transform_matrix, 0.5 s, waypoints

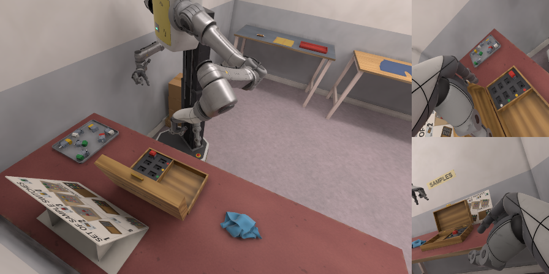R 245 -57 163, -13 92 -37, 87 28 41, 21, tips 14 25 134, 16 76 136, 7 47 80, -11 44 71. L 348 673 359, 8 5 -100, -52 86 1, 73, tips 9 10 133, 17 -111 135, 6 -47 80, -11 -43 71. Base. Camera 583 1084 847, -44 -54 -71, -83 55 10
right matrix: -0.478 0.869 -0.126 0.245 0.270 0.282 0.921 -0.057 0.836 0.406 -0.369 0.163; gripper: 0.021; thumb: 0.014 0.025 0.134; index: 0.016 0.076 0.136; middle: 0.007 0.047 0.080; ring: -0.011 0.044 0.071
left matrix: -0.853 -0.516 0.080 0.348 -0.513 0.857 0.054 0.673 -0.097 0.005 -0.995 0.359; gripper: 0.073; thumb: 0.009 0.010 0.133; index: 0.017 -0.111 0.135; middle: 0.006 -0.047 0.080; ring: -0.011 -0.043 0.071
base: 0.000 0.000 0.000

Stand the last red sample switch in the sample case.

right matrix: -0.478 0.869 -0.126 0.245 0.271 0.283 0.920 -0.054 0.835 0.405 -0.371 0.163; middle: 0.007 0.047 0.079; ring: -0.011 0.044 0.070
left matrix: -0.852 -0.516 0.082 0.348 -0.514 0.856 0.052 0.676 -0.097 0.002 -0.995 0.357; index: 0.017 -0.113 0.135; ring: -0.011 -0.044 0.071
base: -0.002 -0.009 -0.030
